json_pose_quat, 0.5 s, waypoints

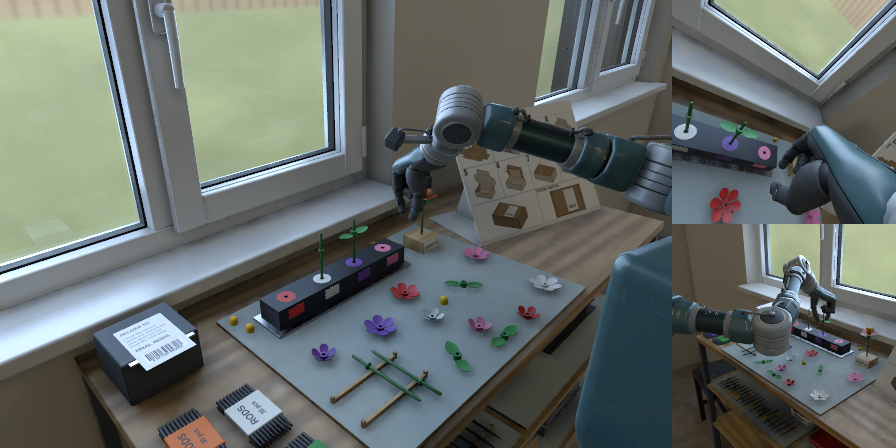R 638 -104 968, 2 1 -100, 100 -5 2, 9, tips 15 29 124, 16 64 126, 6 43 74, -10 40 66, -21 39 59. Base. Camera -43 375 1329, 82 -40 -42, -45 -89 -3
{"arm": {"position": [0.638, -0.104, 0.968], "rotation": [0.004, 0.724, 0.690, 0.008], "gripper": 0.009, "thumb": [0.015, 0.029, 0.124], "index": [0.016, 0.064, 0.126], "middle": [0.006, 0.043, 0.074], "ring": [-0.010, 0.040, 0.066], "little": [-0.021, 0.039, 0.059]}, "base": [0.000, 0.000, 0.000]}

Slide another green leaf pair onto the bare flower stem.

{"arm": {"position": [0.580, -0.195, 0.880], "rotation": [0.002, 0.867, 0.498, 0.000], "gripper": 0.010, "index": [0.015, 0.064, 0.126], "little": [-0.021, 0.040, 0.059]}}
